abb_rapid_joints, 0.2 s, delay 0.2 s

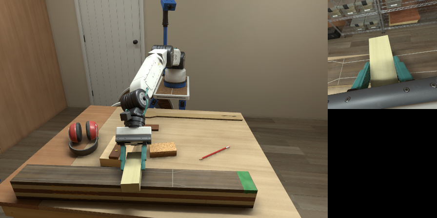R joints 97 72 36 -151 -25 -37, 164 -1037 102, 12 -76 -64, -99 -16 0, 50. Camera 306 -1501 508, -10 91 -41, 99 11 1
MoveAbsJ [96.7,71.5,36.4,-151.1,-25.4,-36.8], vmax, fine, tool0;
g_MoveTo 49.9;

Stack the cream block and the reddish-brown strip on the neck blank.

MoveAbsJ [96.6,72.1,36.3,-150.7,-24.9,-37.2], vmax, fine, tool0;
g_MoveTo 40.1;
